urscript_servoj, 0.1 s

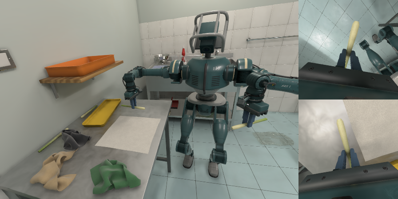R joints 67 89 -59 112 93 -97 -65, 358 -439 881, 1 1 -100, 100 -4 1, 14. L joints 85 53 -72 114 94 -105 12, 408 219 906, 0 0 -100, -76 -65 0, 15. Torso joints 271. Base. Camera 1080 70 1330, -80 -42 -42, -42 90 -10
servoj([1.1701, 1.5533, -1.0251, 1.9527, 1.6223, -1.6955, -1.1319]) # right
rq_move(222) # right
servoj([1.4914, 0.9222, -1.2488, 1.9956, 1.6334, -1.8252, 0.2067]) # left
rq_move(221) # left
set_torso([0.271])
set_base([0.000, 0.000, 0.0000])

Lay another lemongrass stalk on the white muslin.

servoj([1.1776, 1.4737, -1.0127, 1.8935, 1.5895, -1.7270, -0.9771]) # right
rq_move(233) # right
rq_move(231) # left
set_base([0.000, 0.000, 0.0001])
